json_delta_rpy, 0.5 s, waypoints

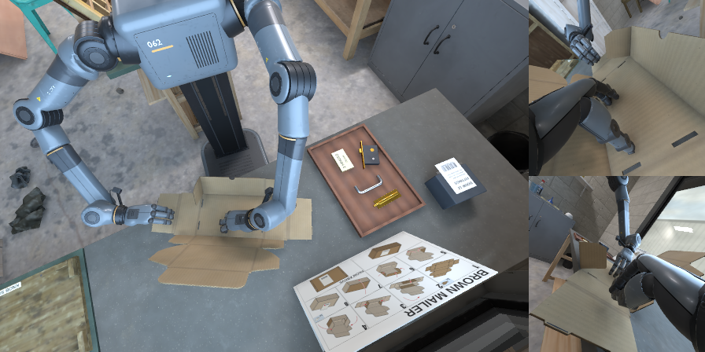R 447 -252 840, 14 57 -81, 30 76 58, 0, tips 15 45 121, 24 52 125, 6 51 124, -13 52 121. L 552 -13 817, 1 -2 -100, 37 93 -2, 86, tips 16 5 124, 28 -99 125, 6 -96 124, -17 -100 121. Base. Camera 770 68 1690, -38 5 -92, 30 95 -7

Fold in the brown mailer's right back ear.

{"right": {"position": {"x": 105.0, "y": -38.1, "z": -9.3}, "rotation": {"roll": 0.1, "pitch": 6.2, "yaw": 0.4}, "thumb": {"thumb_x": 0.5, "thumb_y": -3.1, "thumb_z": -0.5}, "index": {"index_x": 0.0, "index_y": -0.6, "index_z": 0.5}, "middle": {"middle_x": 0.0, "middle_y": 1.0, "middle_z": 0.5}, "ring": {"ring_x": 0.0, "ring_y": 0.1, "ring_z": 0.2}}, "left": {"position": {"x": -3.0, "y": 2.3, "z": -12.5}, "rotation": {"roll": 0.4, "pitch": 0.6, "yaw": -0.4}, "grip": 0.92, "thumb": {"thumb_x": 0.4, "thumb_y": 0.4, "thumb_z": -0.1}, "index": {"index_x": -0.5, "index_y": 0.8, "index_z": 0.8}, "middle": {"middle_x": 0.0, "middle_y": -3.1, "middle_z": 1.0}, "ring": {"ring_x": -0.4, "ring_y": 0.0, "ring_z": 0.0}}}
